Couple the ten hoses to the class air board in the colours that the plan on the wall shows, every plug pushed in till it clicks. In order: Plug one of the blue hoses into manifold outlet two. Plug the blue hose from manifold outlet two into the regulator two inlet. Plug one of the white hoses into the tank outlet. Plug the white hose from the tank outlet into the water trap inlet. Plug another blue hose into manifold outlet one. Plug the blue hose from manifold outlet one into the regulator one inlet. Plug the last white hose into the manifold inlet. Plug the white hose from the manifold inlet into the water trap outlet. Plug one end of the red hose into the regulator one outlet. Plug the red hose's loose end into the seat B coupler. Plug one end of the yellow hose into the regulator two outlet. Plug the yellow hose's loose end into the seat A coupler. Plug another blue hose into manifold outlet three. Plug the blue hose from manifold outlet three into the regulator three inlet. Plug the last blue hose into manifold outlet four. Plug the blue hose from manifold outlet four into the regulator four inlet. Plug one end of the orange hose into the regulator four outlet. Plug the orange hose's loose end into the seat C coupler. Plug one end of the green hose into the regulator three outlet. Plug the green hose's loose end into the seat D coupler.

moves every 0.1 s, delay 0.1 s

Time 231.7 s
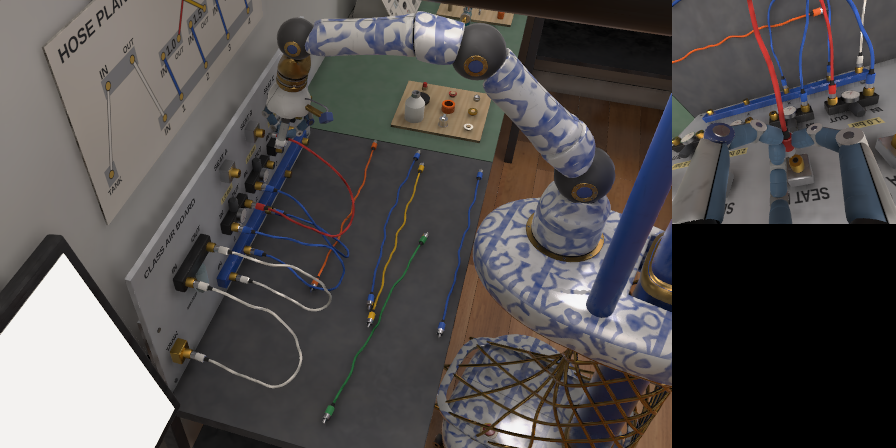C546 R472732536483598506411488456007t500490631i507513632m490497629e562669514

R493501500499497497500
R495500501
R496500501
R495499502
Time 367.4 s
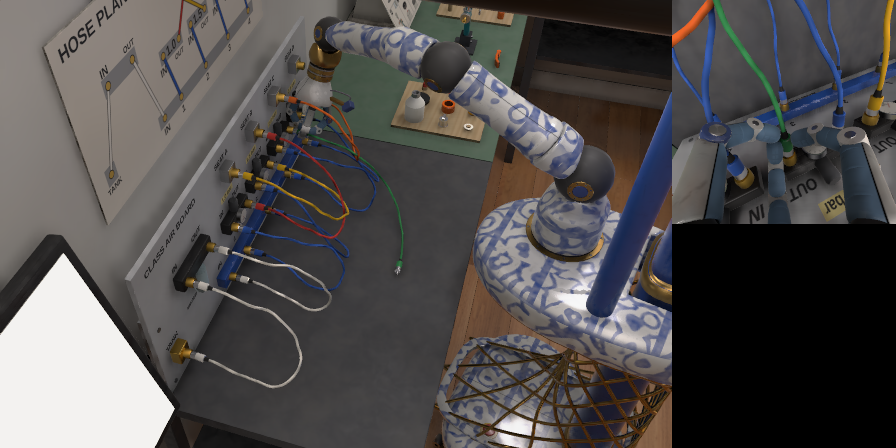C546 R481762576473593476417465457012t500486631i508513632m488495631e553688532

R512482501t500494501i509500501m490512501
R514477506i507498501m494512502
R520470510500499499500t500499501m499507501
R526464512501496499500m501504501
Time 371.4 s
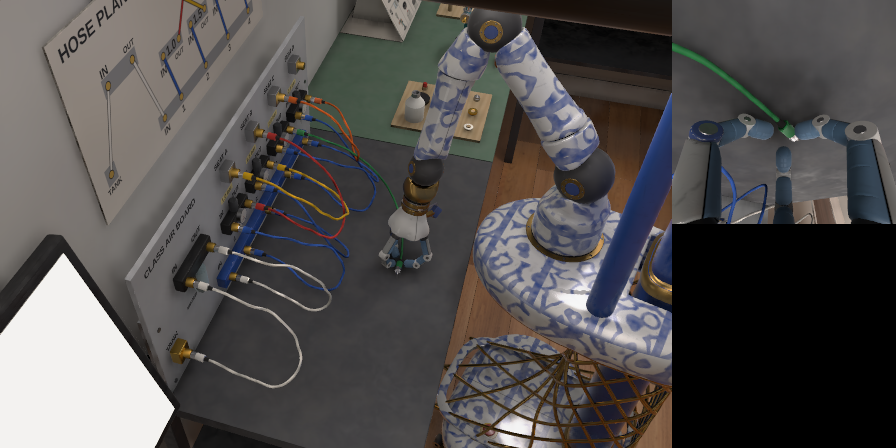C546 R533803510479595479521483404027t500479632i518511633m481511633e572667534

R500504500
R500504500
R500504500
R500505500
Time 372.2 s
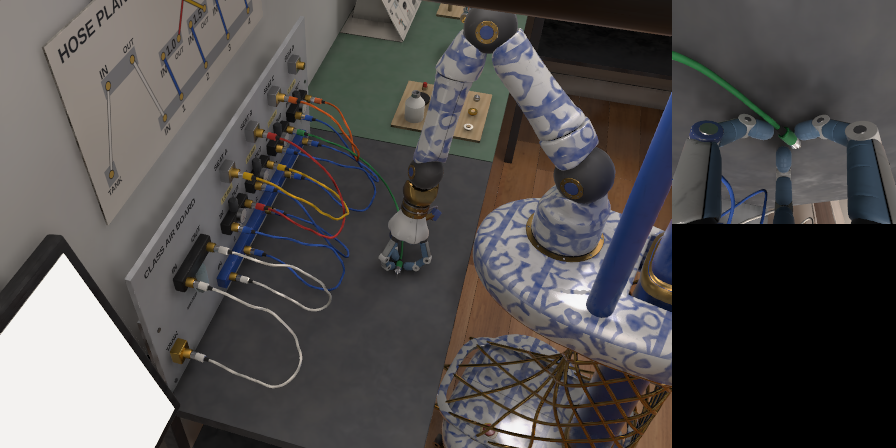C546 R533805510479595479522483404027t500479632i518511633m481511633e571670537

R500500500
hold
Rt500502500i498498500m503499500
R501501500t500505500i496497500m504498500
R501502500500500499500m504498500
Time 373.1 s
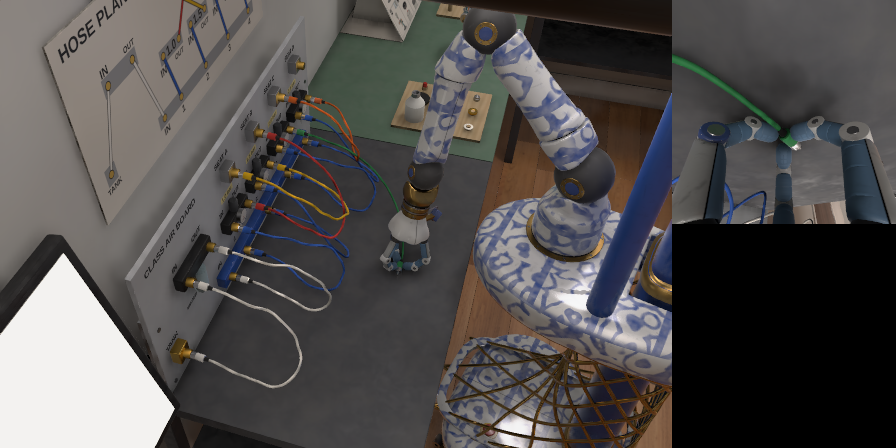C546 R534806510480596479521483404016t500485632i514508633m485508633e571670536

Rt500511492i483490486m517491486
Rt500516489i478487481m523488480
Rt500514491m522490481
R500499500t500509495i483487487m515498490
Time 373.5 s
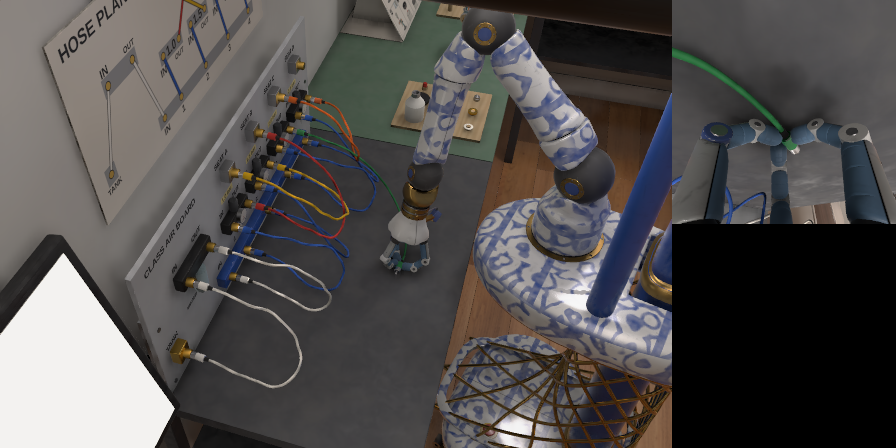C546 R534806510480596479521483404007t500490629i509511630m490497628e571670537

R500496500t500507497i487487490m513501494
R500493500
R500488500t500507496m513501493
R500485500e510486487
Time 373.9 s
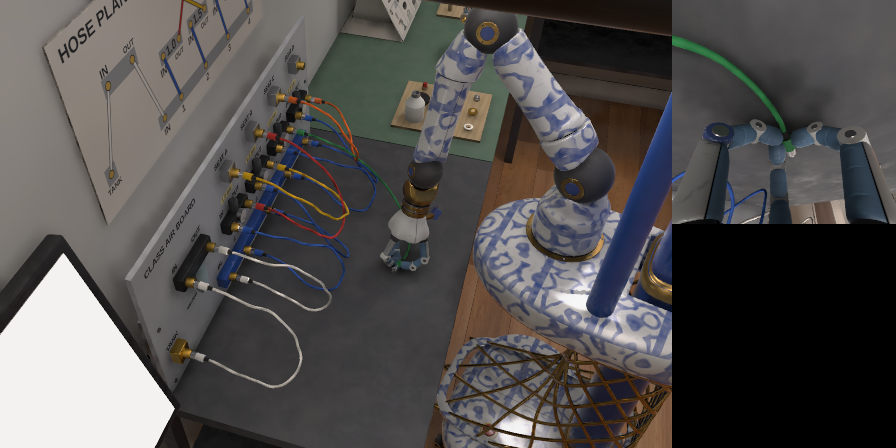C546 R534803510480596479521483404007t500490630i508511631m490497629e572667534

R500482500m513501492e512485487
R500482500t500509495i486485489m514500492
R500488500
R500495500i486485488
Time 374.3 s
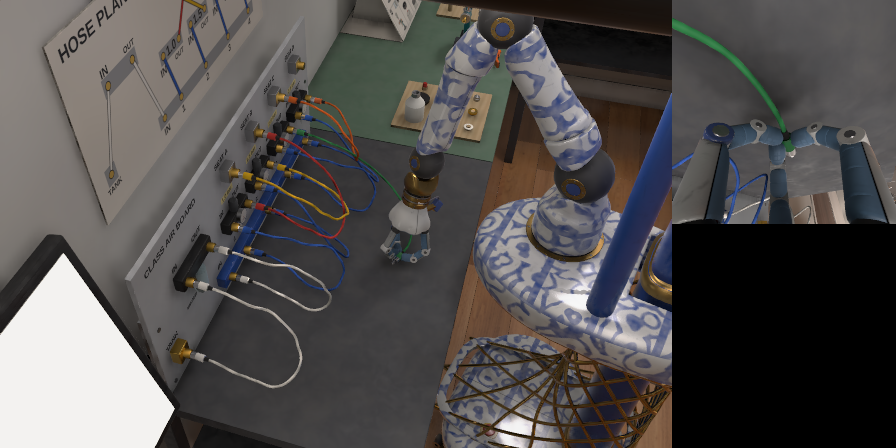C546 R534797510480596479521483404007t500490630i508511632m490497629e576662529

R500499500500500500500i485485487m515500490
R500500500t500510493
hold
hold
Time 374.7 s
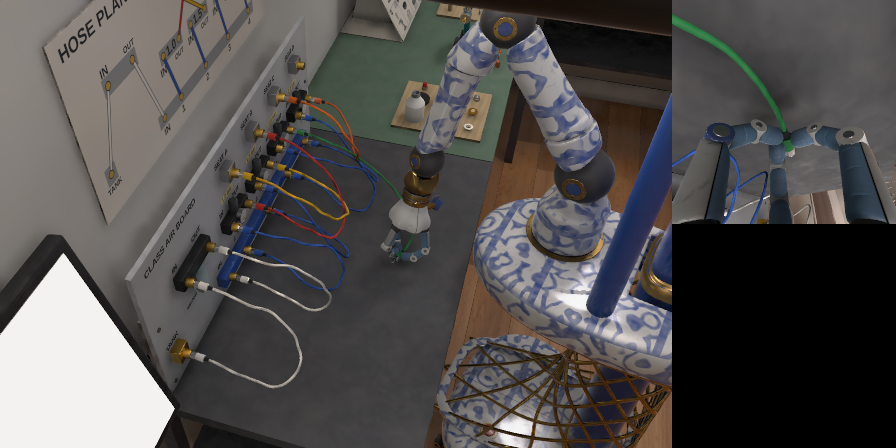C546 R534797510480596479521483404006t500491631i508512632m490497630e577661528

hold
R500489500
R500477502e518484486
R499467508500501500500
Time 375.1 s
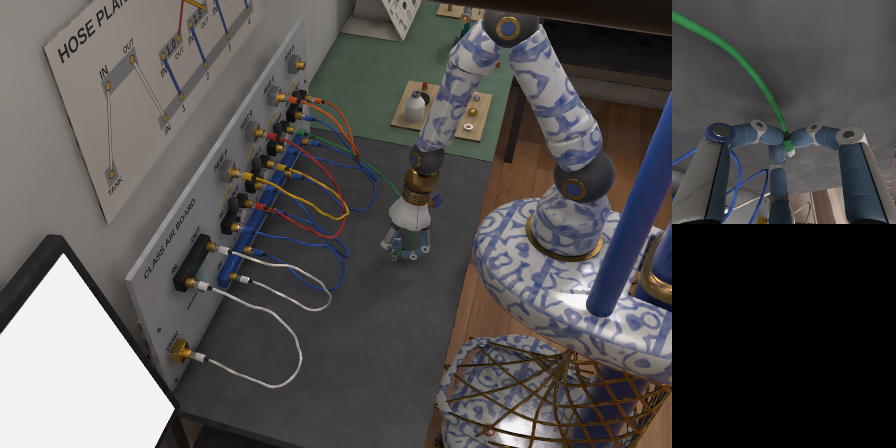C546 R534792510480596479521483404006t500491631i507512632m490497630e580658525

R498462516501503500500t500510493i485484486m516499489
R495457526502509501500t500512491i483482483m518498487
R494455534503516502500t500513490i481481481m520497485
R493456541504520502500t500514490i481481480m521497484
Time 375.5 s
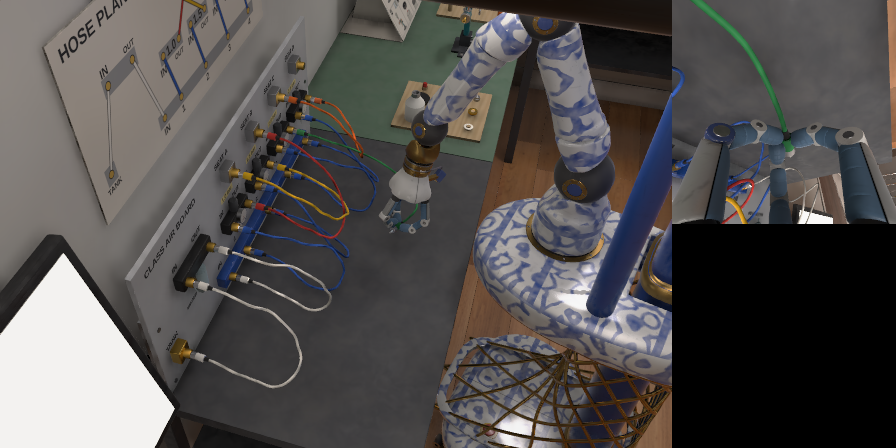C546 R532775520476596484509486401006t500491631i507512632m490497630e594650516

R492458545504521502500t500514489
R491459547504521501500
R492459548505522501500
R491459548506522501500
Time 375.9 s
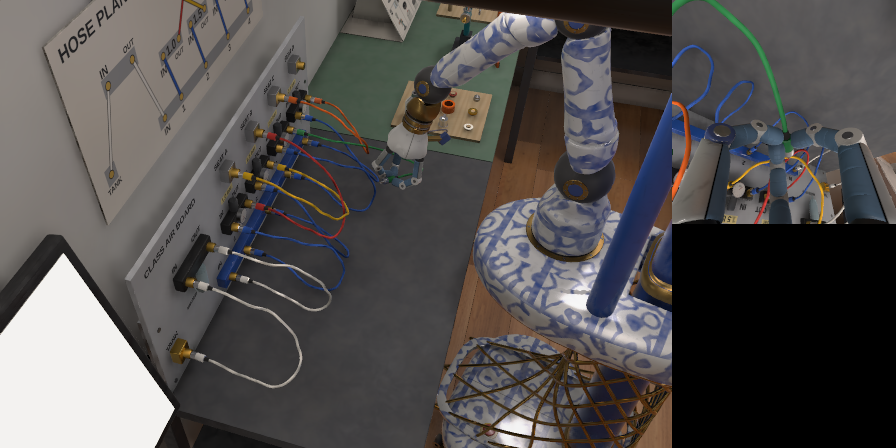C546 R529757540471596498479492403006t500491631i506512632m490497630e603646511

R491459547506522500500
R491459547505522500500i482480480
R491459547505522500500
R491459547506522499500
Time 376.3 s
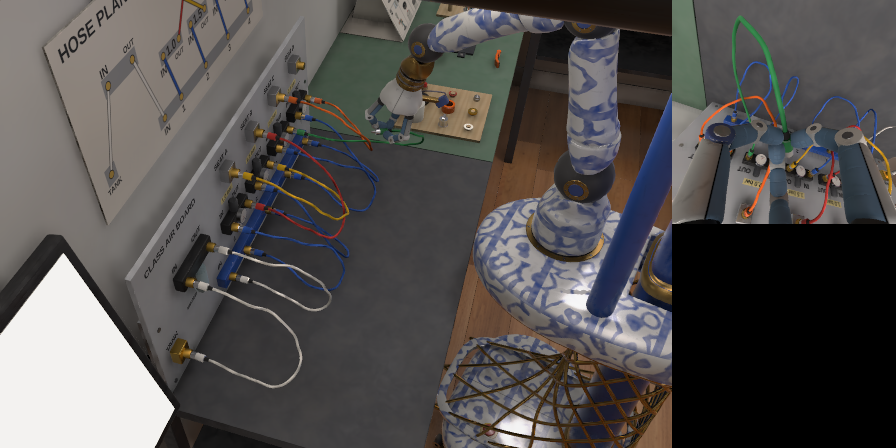C546 R526740560472595514450498414006t500491631i506512632m490496630e605646510

R490460548506522499500
R488462548506521499500
R484465548505521498500i481480480
R473478546505521498500
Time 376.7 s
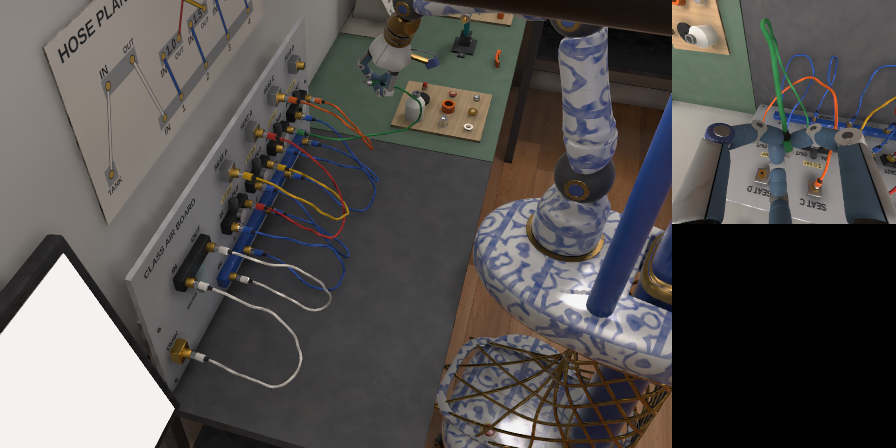C546 R522723580481594527426505433006t500491631i506512632m490496630e598648515

R462495541505520498500
R457513530504514498500t500515489
R457523519502508499500
R461524513
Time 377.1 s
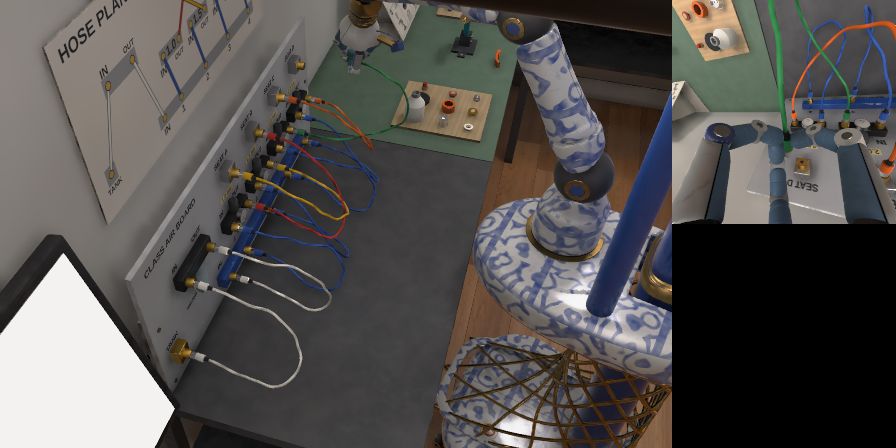C546 R507725594491594534413509451006t500491631i506513632m490497630e578659525

R465521510i481480479m522496483
R471515508
R477510506501499501500
R487505503t500514490i483481481m520497485
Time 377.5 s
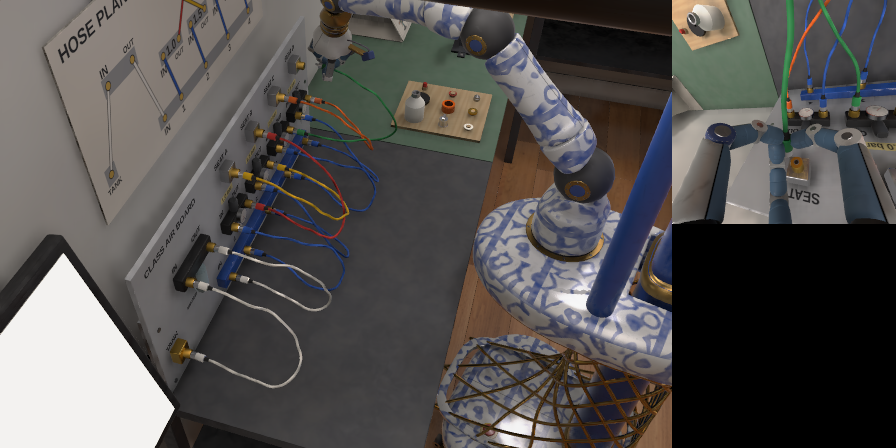C546 R495731597491593535413510452006t500491631i506513632m490496630e569668529

R495502501t500512491i484482483m519498487
Rt500510493i486483486m517500490
hold
hold
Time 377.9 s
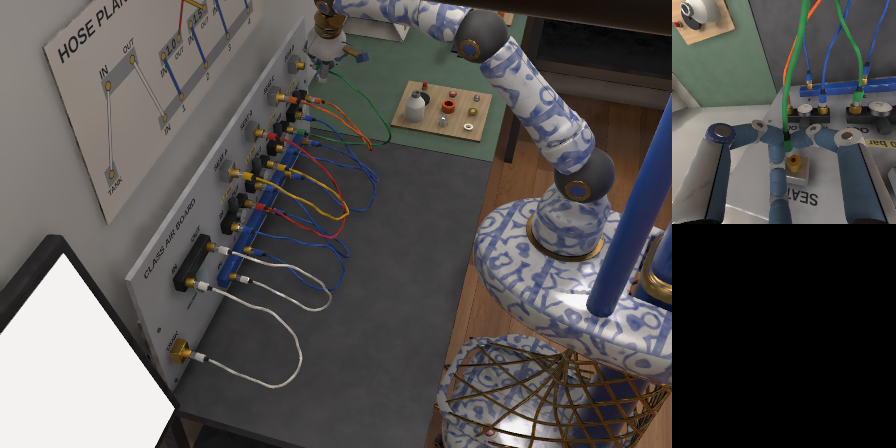C546 R493732598491593535413509452006t500491631i506513633m490496630e566670530

R497499500499497497500
R494499500498495494500
R494500500498496495500
R495500501
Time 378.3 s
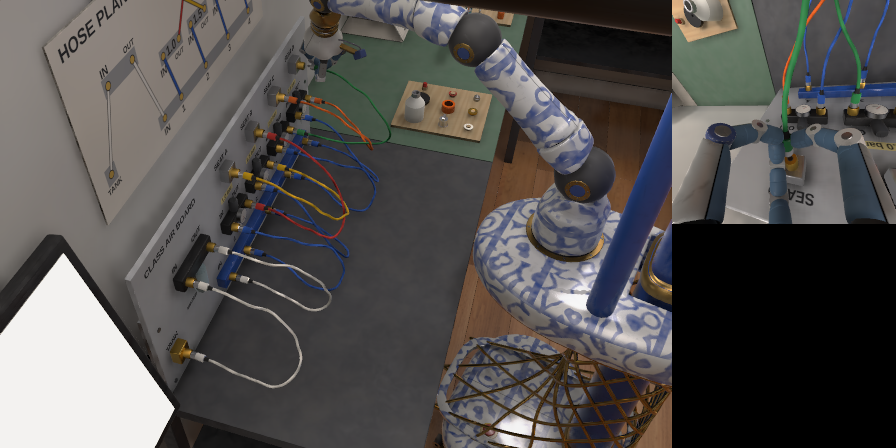C546 R491732598494594533416513447006t500491631i506513633m490496630e563675533

R495500501
R494500502
R493500502
R492500502500500500500t500512492i485482484m518499488
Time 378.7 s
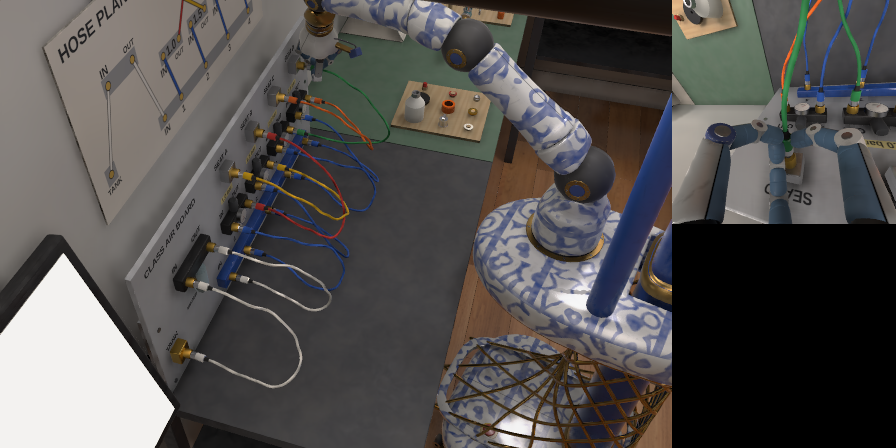C546 R490732599494594532416513447006t500491632i506512633m491496630e561678534

R491500503t500513490i483481482m520498486
R490501503t500515488i481481479m521497483
R489501503t500516488i480480478m522497482
R489502502i479481478
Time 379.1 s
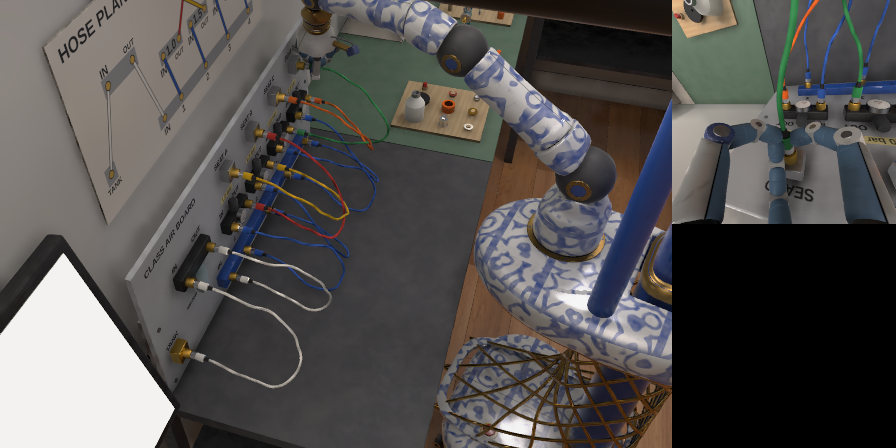C546 R488731600495594532416514447006t500490632i507511633m491495631e558682536

R491502502
hold
R496501500
R499501498
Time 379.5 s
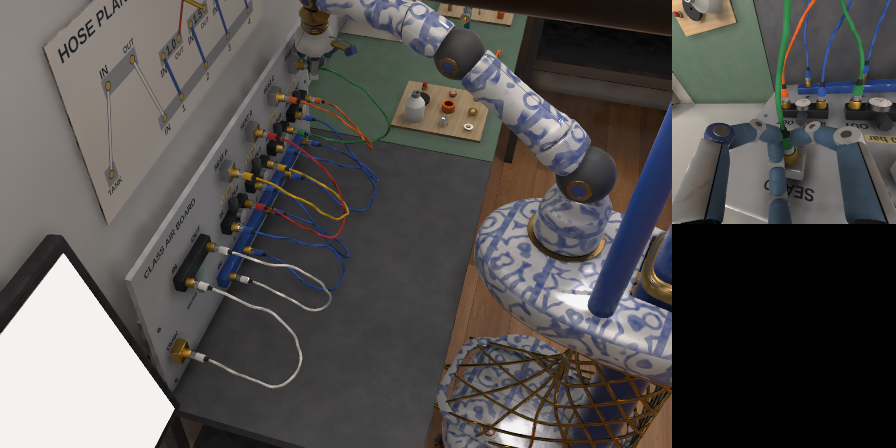C546 R488732600495594532416514447006t500489632i507510633m491495631e558684536

R501501498
R502500498
hold
Rt500517487
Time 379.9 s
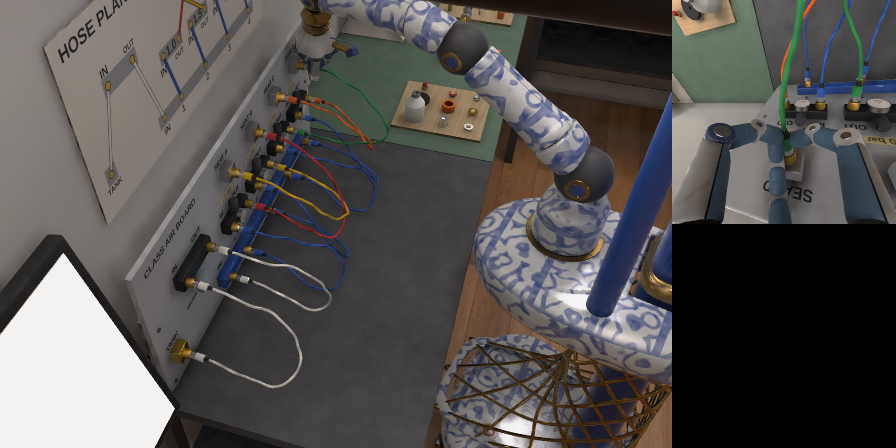C546 R488732599494594533416513447006t500490632i506512633m491496631e560680535

Rt500514490i484482483m519499486
Rt500512492i486483485m517500488
hold
R501500499
Rt500509494i486488488m513498491
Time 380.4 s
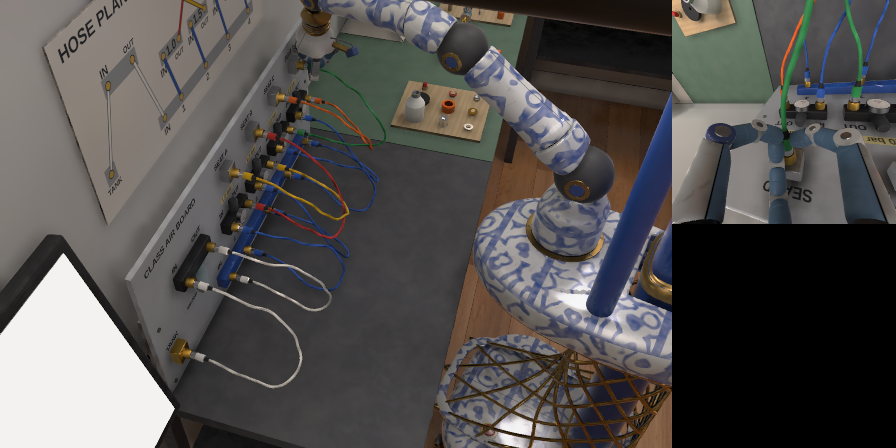C546 R488732599494594532416513447006t500491632i506512633m490496631e560680535

R500500500t500497500i500496498m500505500
Rt500482506i518507505m482515507
R501500500t500478506i525511506m475519508
R503500499t500476506i527512506m473521508
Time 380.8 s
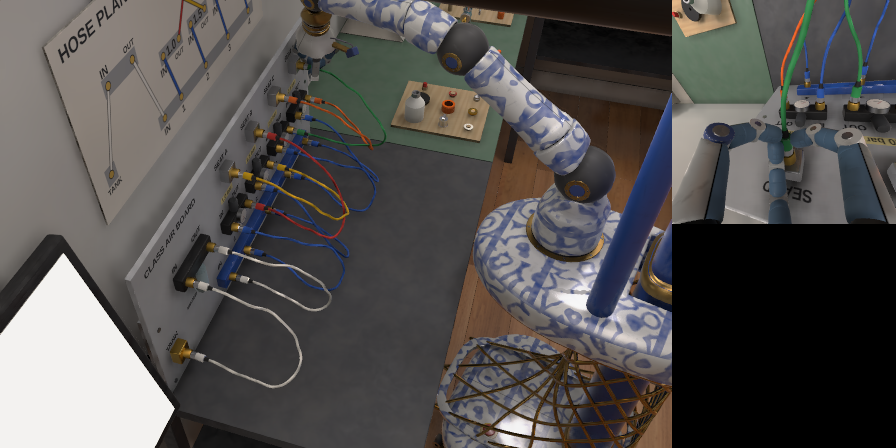C546 R488732599494594533416513447020t500481635i513514635m484500633e560680535

R504499498i517503503m475520506
R504496498i507498501m477520504
R506491497m480520503
R510490496m488517501
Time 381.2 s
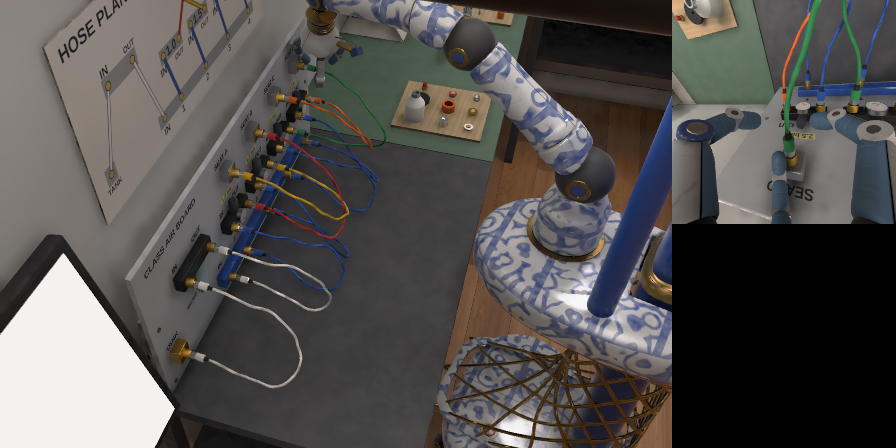C546 R491730598494594533416513447062t500463639i534520640m462516639e563675533

R516490495t500499500m495513500
R524489493t500499500m506500500
R530486489t500500499m511492500
R535483483t500501500m511489500
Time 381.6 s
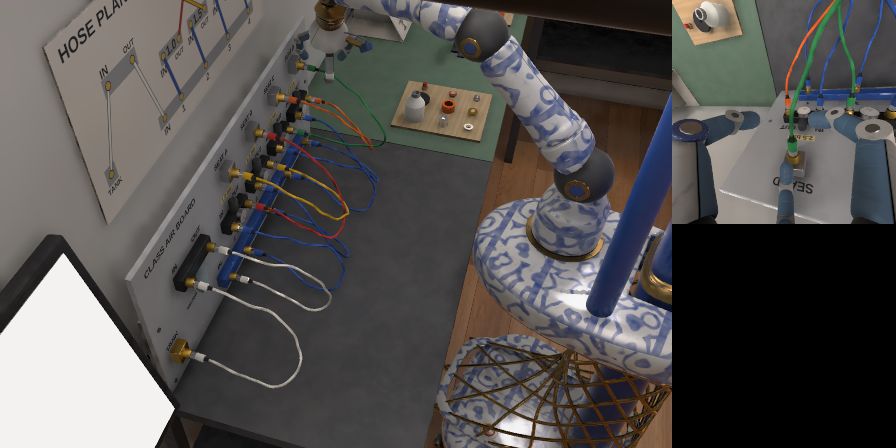C546 R499726596494594533416513447069t500462640i533519640m457529640e571665528

R540480476t500501500
R541478469t500500501m504496500
R539477464
R534478461
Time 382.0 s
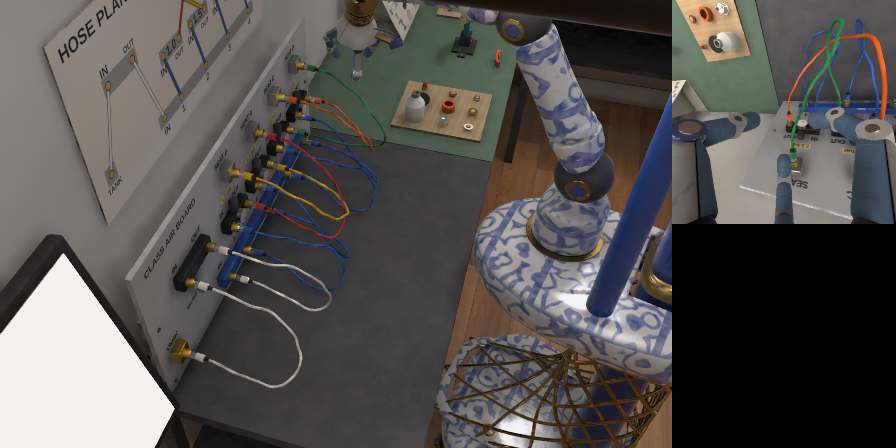C546 R515718585493594533416513447061t500462640i533519640m466520640e588652517

R529479462
R525482466
R523485470
R520489476
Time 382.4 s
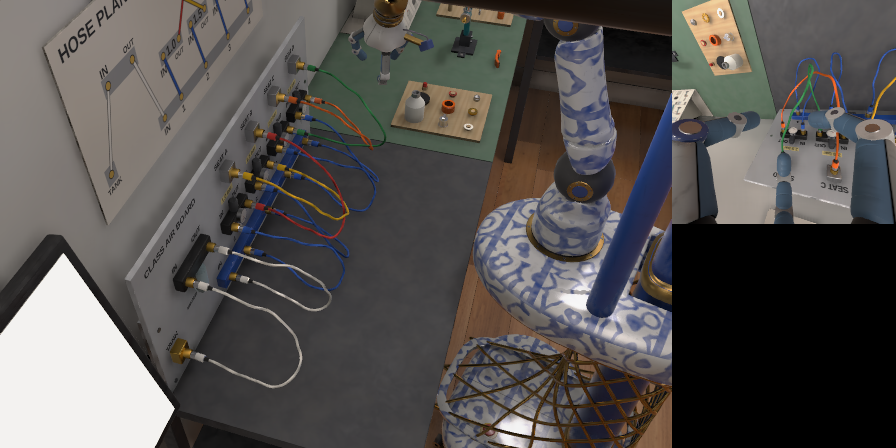C546 R526710569493594533416513447060t500462640i533519640m467519640e603646509

R518493483
R513496490
hold
hold
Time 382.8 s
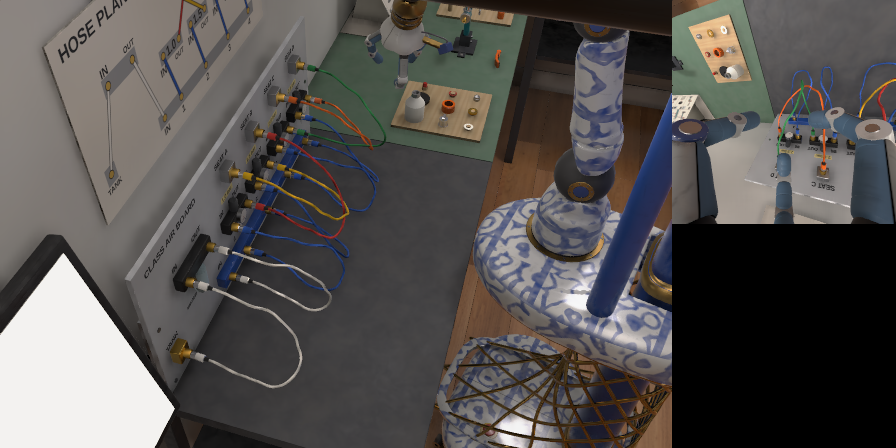C546 R533707563494594533416513447060t500462640i533519640m467519640e609645506

R500500500
hold
hold
hold
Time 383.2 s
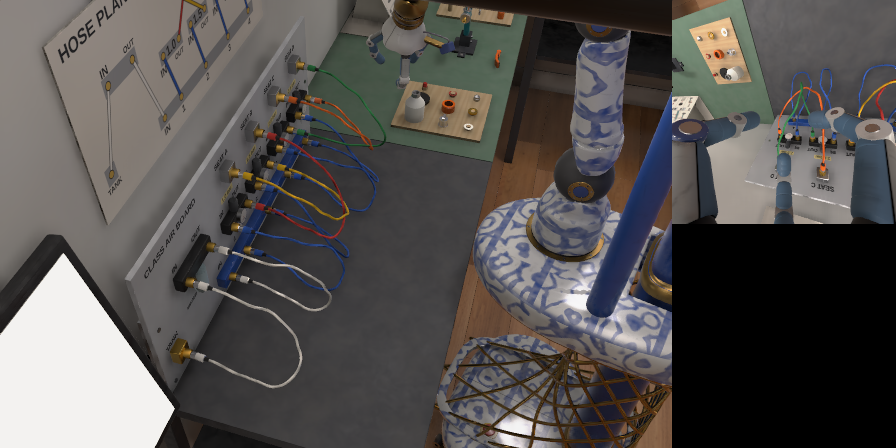C546 R533707563494594533416513447060t500462640i533519640m467519640e609645506

hold
hold
hold
hold
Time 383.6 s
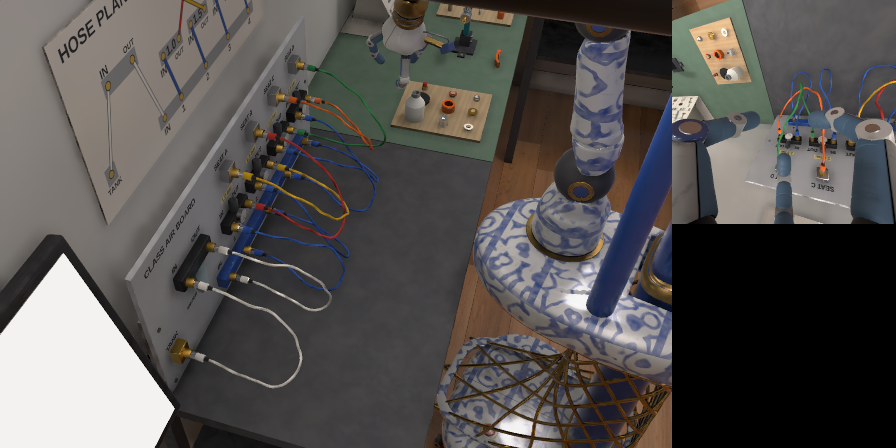C546 R533707563494594532416513447060t500462640i533519640m467519640e609645506

hold
hold
hold
hold
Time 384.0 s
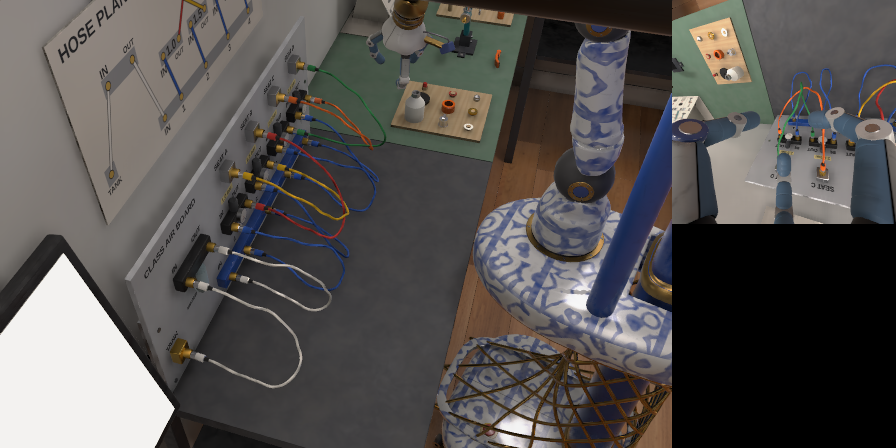C546 R533707563494594532416513447060t500462640i533519640m467519640e609645506

done
